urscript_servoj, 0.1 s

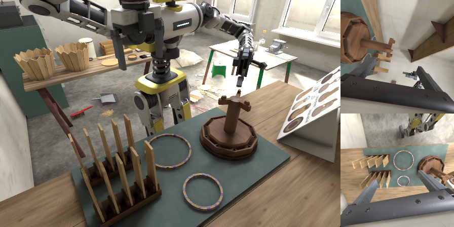R joints 15 118 11 115 -53 101 -150, 289 -368 374, 1 1 -100, 4 100 1, 110. L joints 42 61 -67 127 7 5 -36, 393 37 233, 40 -92 0, 0 0 100, 110. Torso joints 468. Base. Camera 702 -682 568, -57 57 -59, 72 70 -1
servoj([0.2654, 2.0527, 0.1946, 2.0002, -0.9289, 1.7598, -2.6189]) # right
rq_move(0) # right
servoj([0.7269, 1.0680, -1.1669, 2.2247, 0.1167, 0.0911, -0.6354]) # left
rq_move(0) # left
set_torso([0.468])
set_base([0.000, 0.000, 0.0000])

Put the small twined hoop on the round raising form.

servoj([0.3122, 2.0213, 0.1329, 1.9763, -0.9395, 1.7555, -2.5280]) # right
set_base([0.000, 0.000, -0.0003])
